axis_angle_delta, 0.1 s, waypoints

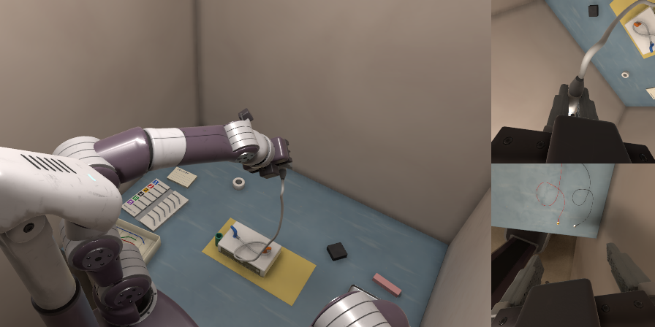R 403 -260 277, 0 0 -100, 59 -81 0, 94. L 473 152 593, 68 7 -73, -61 61 -51, 16. Base. Camera -58 -302 1298, 47 51 -72, 77 -64 5

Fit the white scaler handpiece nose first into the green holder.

right position: 0.0 0.1 0.0
left position: -1.3 -0.9 -2.8; rotation: -0.62 0.74 0.27 5.2; gripper: 0.0
base: 0.0 0.0 0.0
